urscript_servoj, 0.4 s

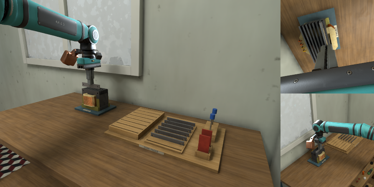R joints 14 13 84 0 82 -80, 775 -173 152, 0 0 -100, -92 40 0, 3. Camera -11 -509 324, 96 10 -27, 11 -99 1
servoj([0.2369, 0.2335, 1.4709, -0.0027, 1.4329, -1.3980])
rq_move(248)

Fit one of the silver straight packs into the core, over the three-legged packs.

servoj([0.2376, 0.2339, 1.4768, -0.0001, 1.4252, -1.3988])
rq_move(254)
